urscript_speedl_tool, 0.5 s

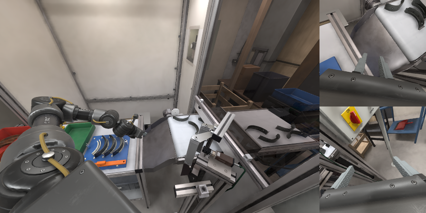R 461 625 -111, 48 50 72, 71 25 -65, 110. L -116 575 495, 38 77 52, 81 0 -59, 33. Base. Head 34 36. Camera 695, 0 58 81, 100 0 0

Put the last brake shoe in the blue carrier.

speedl(in_tool([0.000, 0.000, 0.000, 0.00, 0.00, 0.00]), a=5) # right
rq_move(0) # right
speedl(in_tool([0.135, 0.152, 0.123, -0.04, -0.06, 0.04]), a=5) # left
rq_move(179) # left
set_base([0.000, 0.000, 0.000])
set_head([0.00, 0.00])
